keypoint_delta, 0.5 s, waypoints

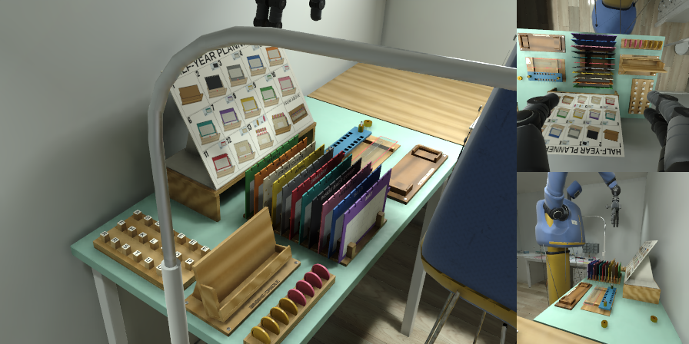R 67 355 1059, 0 100 -1, -62 0 -79, 139, tips 0 -82 177, 15 80 179, -15 80 179. Base. Camera 856, 0 56 83, 100 0 0

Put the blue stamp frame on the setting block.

R551594590439500496561500503t500514500i500479500m500479500 B500500500
